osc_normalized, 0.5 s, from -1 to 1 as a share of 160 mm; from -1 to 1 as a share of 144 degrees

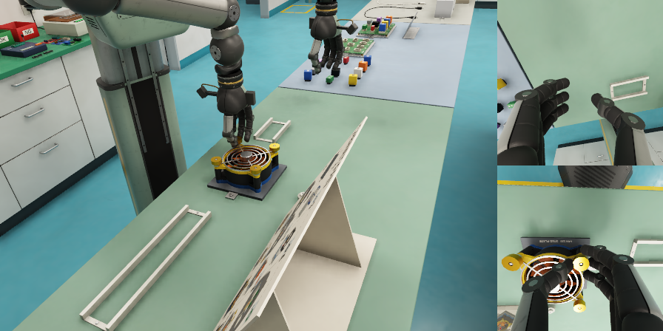R 406 34 79, -3 2 -100, -50 87 3, 20, tips 0 -18 145, 23 10 145, 0 19 147, -23 11 145. L 370 394 162, -1 -2 -100, 10 -99 2, 34, tips 0 27 145, 23 -25 147, 0 -25 147, -23 -25 146. Base. Camera 1149 -474 573, -68 49 -54, 62 78 -8

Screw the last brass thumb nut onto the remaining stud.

[-0.002, 0.003, -0.004, -0.005, -0.003, -0.413, 0.93, 0.000, -0.013, 0.008, 0.000, 0.000, 0.000, 0.000, 0.005, 0.009, 0.000, 0.010, 0.005, 0.000, 0.000, 0.000, 0.000, 0.000, 0.000, 0.46, 0.000, 0.000, 0.000, 0.000, 0.000, 0.000, 0.000, 0.000, 0.000, 0.000, 0.000, 0.000, 0.000, 0.000, 0.000]
